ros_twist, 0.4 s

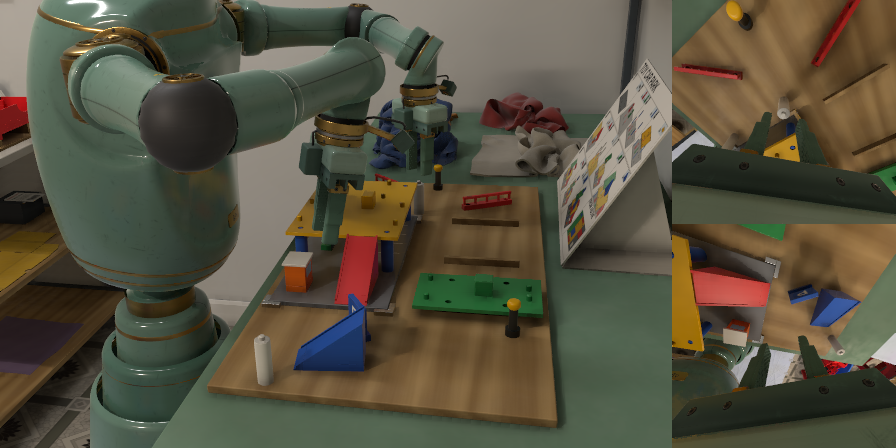R 360 -241 955, -18 -8 -98, 42 -91 0, 40. L 468 178 908, 0 -1 -100, 62 -78 0, 35. Base. Camera 523 -1142 1338, -15 91 -38, 99 15 -4

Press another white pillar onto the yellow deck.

right_twist: {linear: {x: -0.076, y: -0.231, z: -0.045}, angular: {x: 0.02, y: 0.00, z: -0.02}}
right_gripper: {position: 0.040}
left_twist: {linear: {x: 0.000, y: 0.000, z: 0.000}, angular: {x: 0.00, y: 0.00, z: 0.00}}
left_gripper: {position: 0.035}
cmd_vel: {linear: {x: 0.000, y: 0.000}, angular: {z: 0.000}}
